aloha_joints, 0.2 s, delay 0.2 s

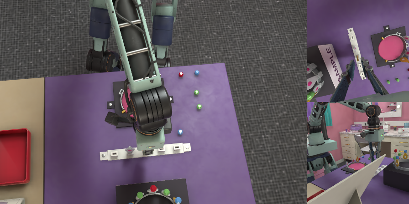R joints 3 50 26 69 -22 66 -79, 635 122 87, 0 0 -100, -97 -23 0, 24. Torso joints 301. Camera 866 126 947, -38 0 -93, -11 99 4
[0.055, 0.876, 0.461, 1.203, -0.384, 1.146, -1.382, 0.17, 0.301]

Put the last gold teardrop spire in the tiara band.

[0.053, 0.904, 0.451, 1.222, -0.394, 1.098, -1.376, 0.17, 0.301]
